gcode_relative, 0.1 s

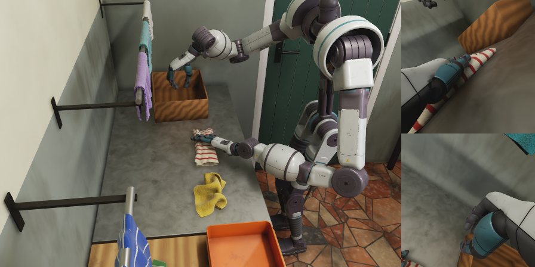R 626 -143 1085, 0 0 -100, 100 0 0, 25, tips 21 35 153, 30 80 155, 6 81 155. L 485 27 764, 34 -27 -90, -72 54 -43, 36, tips 73 -128 92, 37 -179 118, 6 -190 125. Base. Camera 666 1351 1913, -7 -79 -60, -100 10 -1

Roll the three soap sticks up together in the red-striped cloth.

T2 G91 G1 X-7.0 Y1.2 Z-0.5 A0.0 B0.0 C0.0 S34.2
